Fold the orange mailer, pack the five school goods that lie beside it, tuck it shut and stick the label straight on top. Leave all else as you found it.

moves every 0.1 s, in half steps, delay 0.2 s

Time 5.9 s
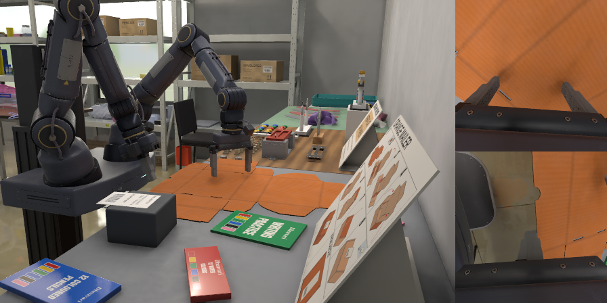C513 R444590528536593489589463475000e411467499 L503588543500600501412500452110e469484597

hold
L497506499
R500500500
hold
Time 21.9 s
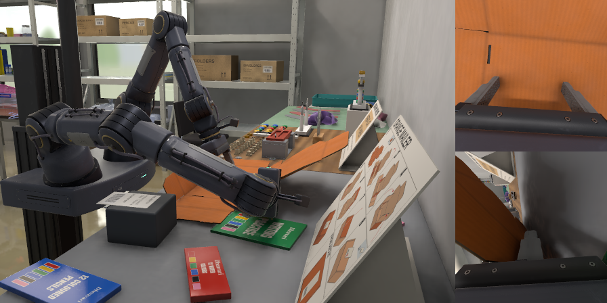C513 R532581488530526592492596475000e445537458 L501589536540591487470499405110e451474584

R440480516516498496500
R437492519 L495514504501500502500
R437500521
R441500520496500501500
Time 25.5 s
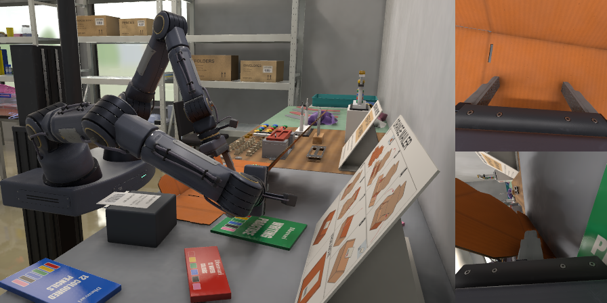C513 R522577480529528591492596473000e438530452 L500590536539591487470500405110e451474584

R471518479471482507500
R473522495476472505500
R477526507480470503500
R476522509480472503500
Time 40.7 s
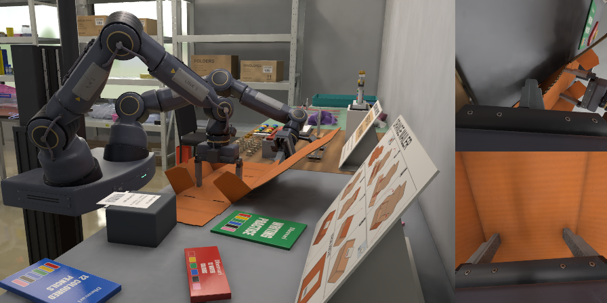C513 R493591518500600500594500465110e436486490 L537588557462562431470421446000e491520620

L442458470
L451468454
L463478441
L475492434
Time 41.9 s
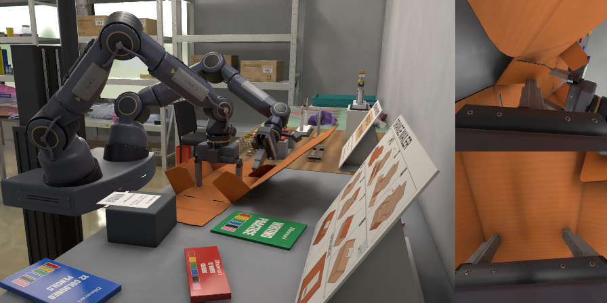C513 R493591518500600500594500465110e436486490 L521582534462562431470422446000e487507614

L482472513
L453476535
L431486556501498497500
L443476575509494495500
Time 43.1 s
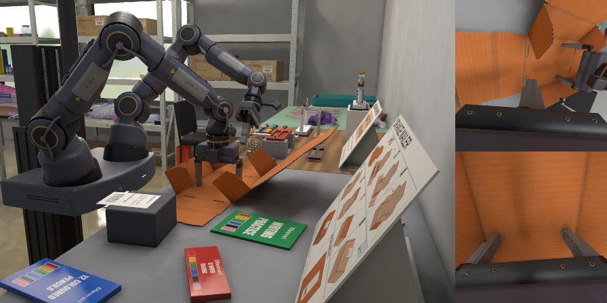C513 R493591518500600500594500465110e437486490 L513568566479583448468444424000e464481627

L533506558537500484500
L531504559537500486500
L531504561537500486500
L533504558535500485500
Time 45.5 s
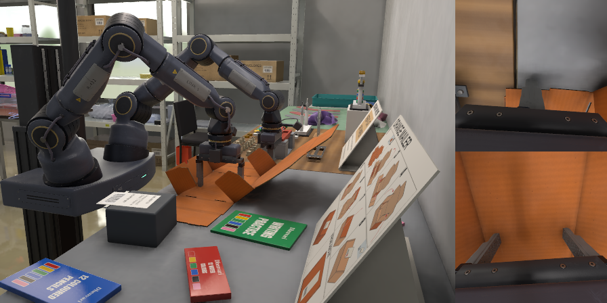C513 R495591519500600500595500470110e438487490 L537591573501600500466500406000e477491604

R498476501 L505490502
R497440499 L506472500
R496408500 L500454500
R498396501 L493454509
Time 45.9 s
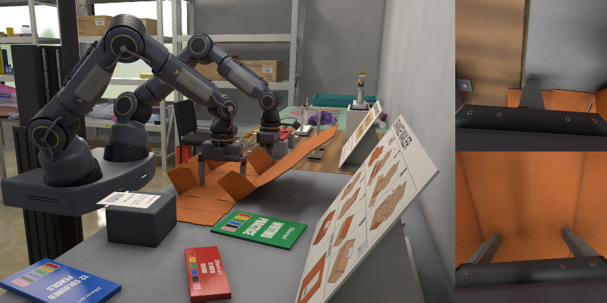C513 R496589520500600500596500473110e438487490 L536591576500600500470500405000e476491605

R496400495500500500460 L486462520
R490418474500500500460 L478480532
R482442445500502500460 L472492540
R476470419 L469500544
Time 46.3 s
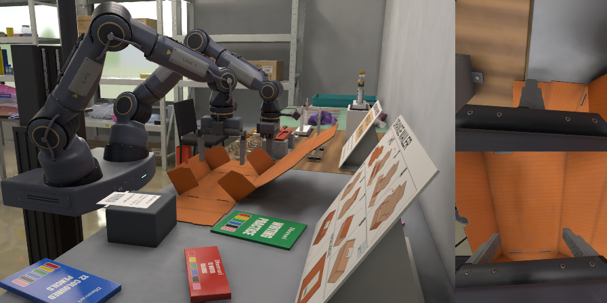C513 R495569519500600500596500473110e429480490 L536582578500600500470500405000e473487607

R471486406500502500500 L469502544
R469494401500504500460 L469502544
R468496403500504500460 L470502541
R469500401500502500460 L470502545
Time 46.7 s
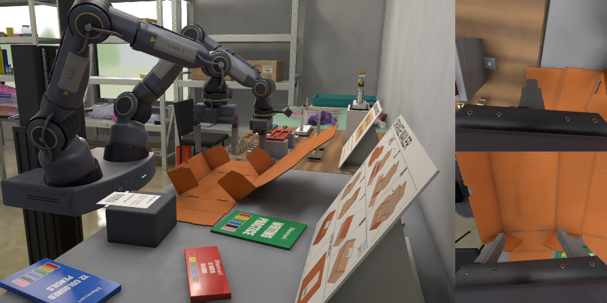C513 R491561504500600500596500472084e420476483 L530582587500600500470500405000e468482613

R472504402500502500460 L472500540
R473508399498502501460 L480500527
R475510400498500501462
R476514402
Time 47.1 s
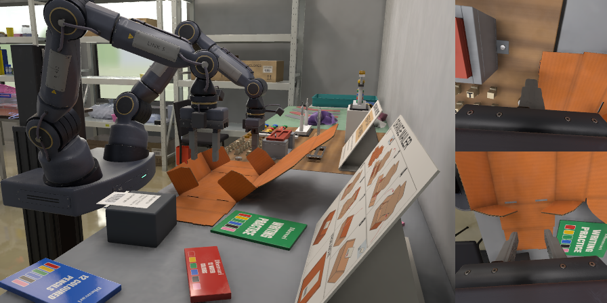C513 R485561483500600501595500470039e411475476 L524582596500600500470500405000e463479618

R476520402 L500498500
R479538420
R484560440
R489582466
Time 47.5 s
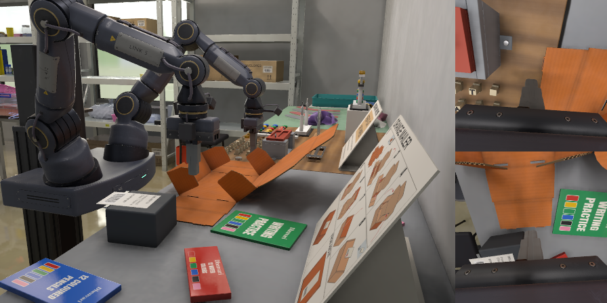C513 R480564462500600500595500470000e407476471 L523583597500600500470500405000e463479619

R496586489
R498558501
R499520503
R498500501
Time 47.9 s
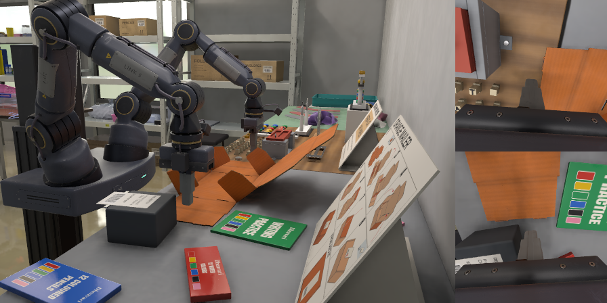C513 R478580454500600500595500470000e411481466 L523583597500600500470500405000e463479619

hold
hold
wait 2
L499500503
hold
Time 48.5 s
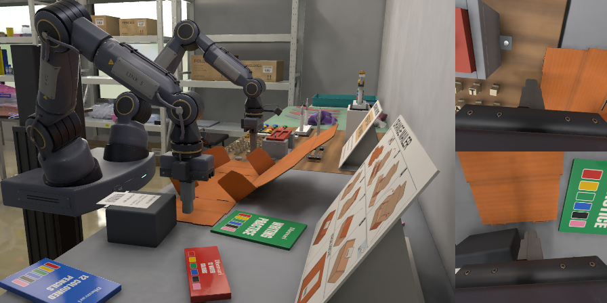C513 R478583454500600500595500470000e412482466 L523583597500600500470500405000e463479619

hold
hold
R489524500500502500500 L498522494500502500500
R483546500500504500500 L498546488500504500500
R488546502 L498548488
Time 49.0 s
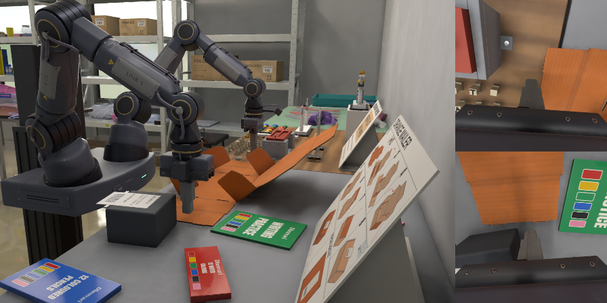C513 R478583454500600500595500470000e412482466 L523583597500600500470500405000e463479619

R496532506 L496532491
R502516512 L494516489
R504506518 L493506486
R504504516 L492506484
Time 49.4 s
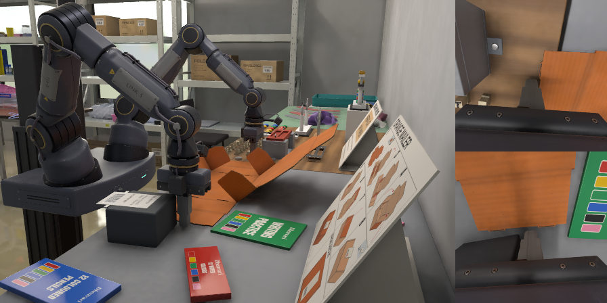C513 R476591454500600500595500468000e415484464 L523591595500600500468500405000e467482617

R501502508 L493504488
R500496506 L495498491
R500486506 L495488491
R500474506 L495476491
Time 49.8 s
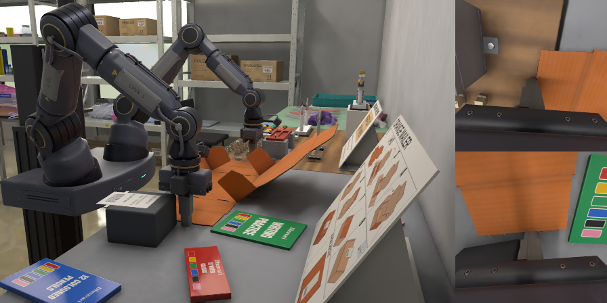C513 R477591456500600499595500468000e416484465 L523591594500600501468501405000e467482616

R502466510 L494466489
R503458514 L493458488
R503450514 L494452485
R504444518 L492444484
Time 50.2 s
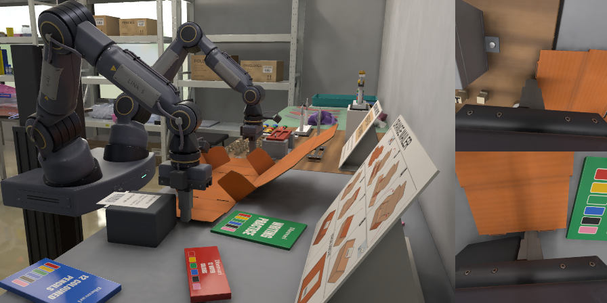C513 R477588457500600499595500468000e414483466 L522588593500600501468501405000e465480616

R507440525 L489440476
R511434534 L487434466
R512432544 L484432457
R517434556 L480434446
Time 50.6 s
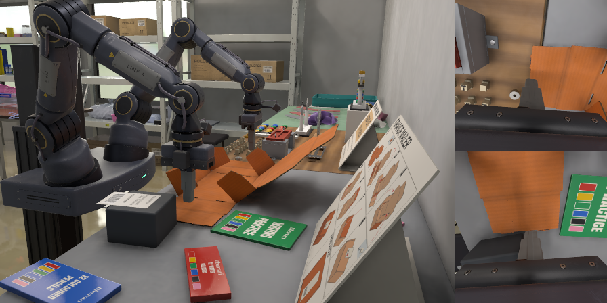C513 R478576461500600500595500468000e410479469 L521576589500600500468500405000e460476616

R519440563 L477440438
R522448569 L477448432
R518462559 L478464442
R500496506 L496498495
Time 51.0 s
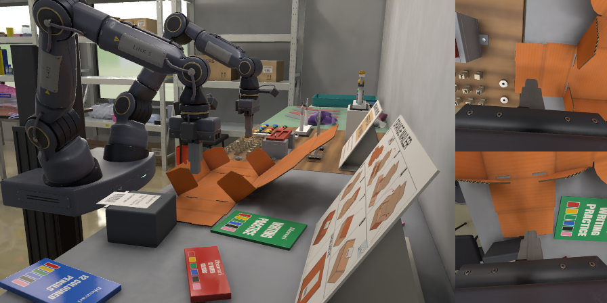C513 R482563471500600500595500468000e409475474 L517563578500600500468500405000e455473614

R480532446 L517532556
R472556421 L526554580
R472562425 L524560576
R474558431 L522556571
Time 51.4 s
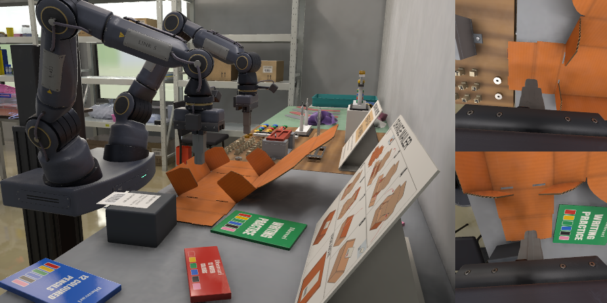C513 R482562473500600500595500468000e409475474 L517562576500600500468500405000e455473613

R476540436 L518542566
R485486459 L512488543
R494434489500500500540 L500434511499500498540
R502428516499500498540 L474422471501500497540
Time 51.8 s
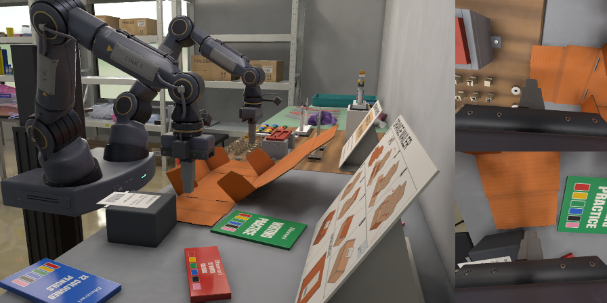C513 R477573458500600500595500468000e409478469 L522573591500600500468500405000e459476617

R508456533500500500540 L452446439502500499540
R515474539503500501540 L449470416501500502540
R518476542503500501540 L457486407501500502540
R522480543504500500540 L461494401500500500540
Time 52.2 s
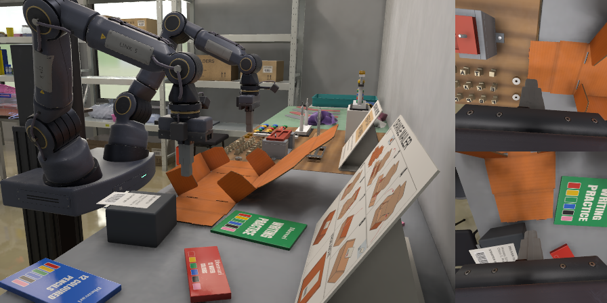C513 R477562460500600500595500468002e405475471 L517561587501600500468501405000e452471618

R527486543507500502540 L463498401500500500540
R531492542510500503540 L462500399498500501540
R533496541510500503540 L465500400498500501540
R533498541511500502536 L465498400500500500539
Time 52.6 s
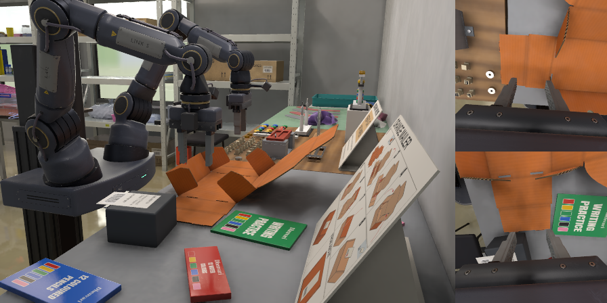C513 R482558468499600504595502468060e408475473 L509559566500600501468501405057e452471611

R534498541511498502500 L466504404
R534498539511498502500 L470524415
R534498541512500504500 L476550430
R534498539511500502500 L486576463
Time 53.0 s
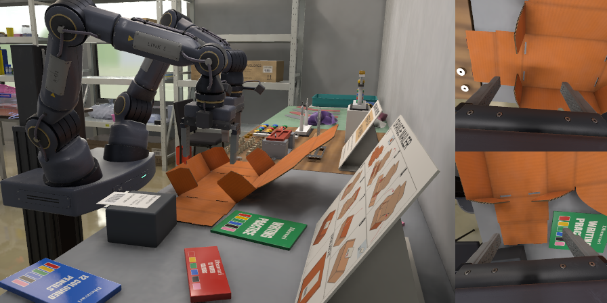C513 R490557477497599511595506469110e416479473 L502559545500600501468501405110e454472600

R534498541511498502500 L493596488
R531506537510500503500 L499604503497500499500
R527518533508500504500 L500598504
R517532522504500500500 L499570503
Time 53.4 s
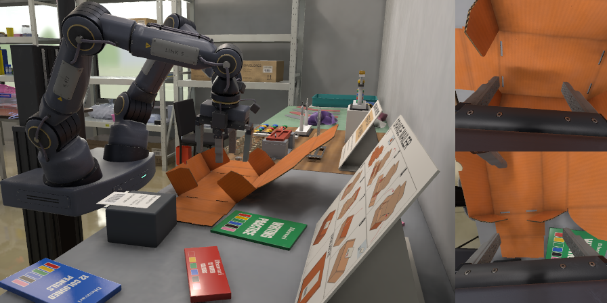C513 R497557485495598520595511471110e424483474 L499575535500600501468501405110e458477590

R506542511504500499500 L499536503
R500548504502500499500 L498520501
R498548501 L498516501
R500530500 L499514503
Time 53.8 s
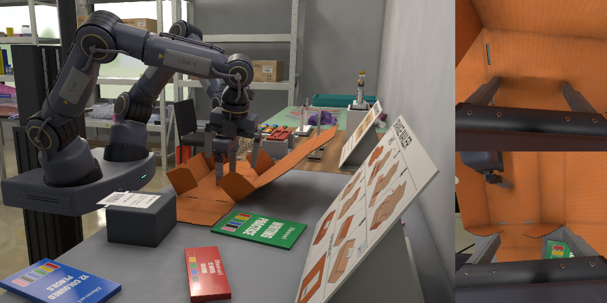C513 R502564489493597524595514471110e429487474 L499590536500600500468500405110e463482585

L499514503
hold
hold
R495454493
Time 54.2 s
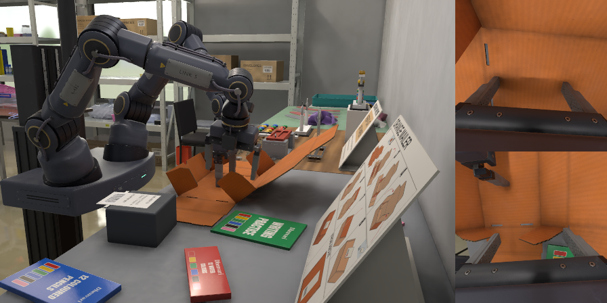C513 R502570489493597524595514471110e431490473 L499591536501600500468500405110e464482585

R486416480497500499460
R463426454488500496460 L505514507
R442466426478500493460 L509514512
R431492413474502493460 L514514514
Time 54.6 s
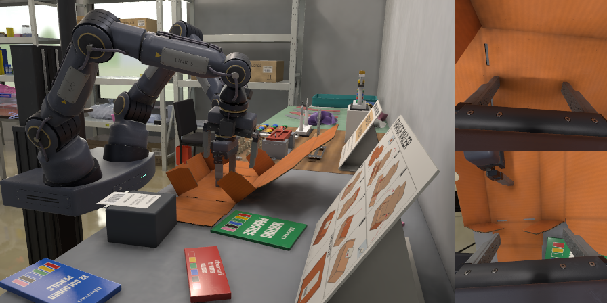C513 R500559486494597522595512471110e428487473 L499591536500600500468500405110e464482585

R428500410472502493460 L515512516
R432514410479502495460 L509500514
R437528412486500497460 L503480507
R451552431494500500460 L498440501
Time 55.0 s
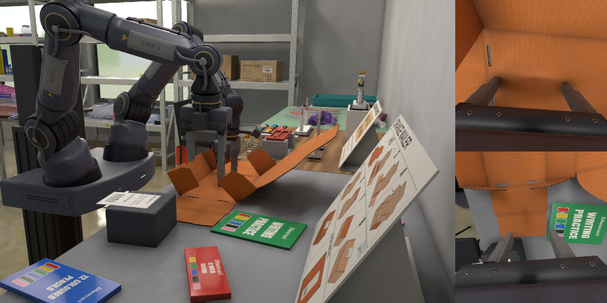C513 R485558468499600504595502469056e413478472 L500591537500600500468500405110e464483586

R465574451498500501466 L497402499
R480596475 L496386501
R493598494 L498392507500500500460
R499562503 L509414531500500500460
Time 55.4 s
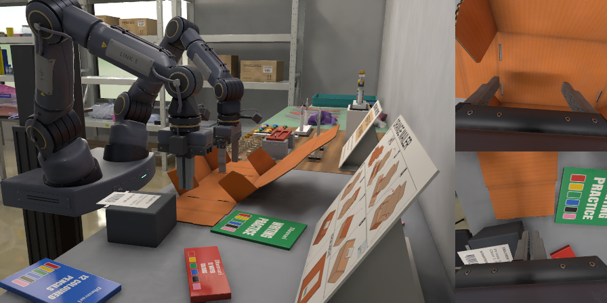C513 R476571454500600501595500468000e407477469 L501576537501600500468500405110e460478590

R499524503 L521436561500500500460
L531466589
L535488600501500502460
L537500604501500502460
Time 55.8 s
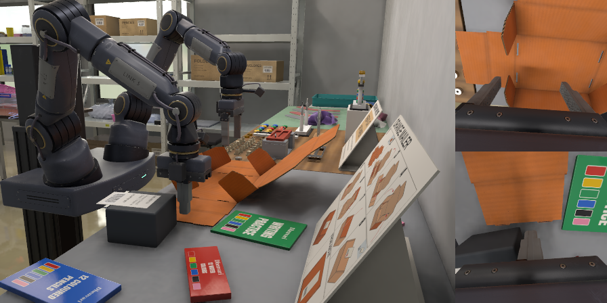C513 R476583454500600501595501468000e412481466 L504560546501600500468500405097e454473598

L536500606500500500460
L537504606502500499460
L536510602502500499460
L539520603500500500460
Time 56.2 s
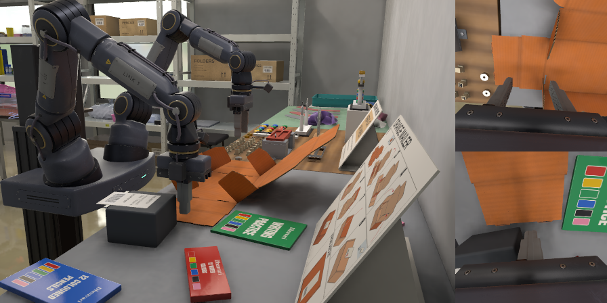C513 R476583454500600500595500468000e412481466 L512560567500600500468500405057e453471610

L540528600500498500464
L536542589
R498498501 L530560574
L518584547
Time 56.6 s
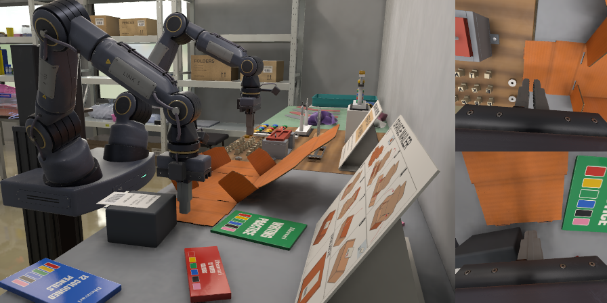C513 R476583454500600500595500468000e412481466 L520565588500600500468500405000e455473617

L505592519
L499562503
L498520501
hold
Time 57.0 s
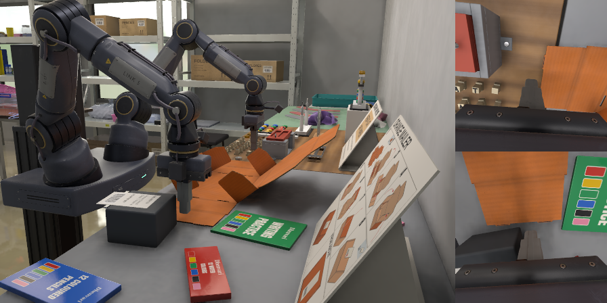C513 R476583454500600500595500468000e411481466 L524582596500600500468500405000e462478618

hold
R497526499 L497526493
R497548497 L496548484
R499548498 L495548487500502500500
